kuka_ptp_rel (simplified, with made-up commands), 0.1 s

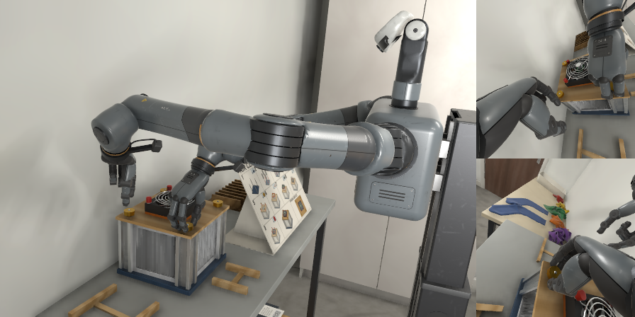R joints 74 16 -70 87 63 -56 17, 518 227 194, 0 0 -100, 36 93 0, 24, tips 13 26 123, 25 64 124, 6 67 125, -13 40 59. L joints 78 78 -74 81 126 -62 -47, 640 320 283, 0 0 -100, -50 87 0, 19, tips 17 -21 124, 26 -71 126, 6 -44 75, -13 -41 66. Torso joints 748. Base. Camera 62 1182 697, 32 -90 -29, -94 -35 6

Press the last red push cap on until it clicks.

R: PTP_REL {A1 0.01, A2 -0.02, A3 -0.01, A4 0.02, A5 -0.04, A6 -0.01, A7 0.05}
R: GRIP(28.1)
R: SET_thumb({thumb_x 0.4, thumb_y -2.9, thumb_z 0.1})
R: SET_index({index_x 0.6, index_y 2.8, index_z 0.1})
R: SET_middle({middle_x 0.0, middle_y 2.6, middle_z 0.1})
R: SET_ring({ring_x 0.0, ring_y 0.0, ring_z 1.0})
L: PTP_REL {A1 -0.01, A2 0.08, A3 0.01, A4 0.10, A5 0.02, A6 0.02, A7 0.01}
L: GRIP(19.6)
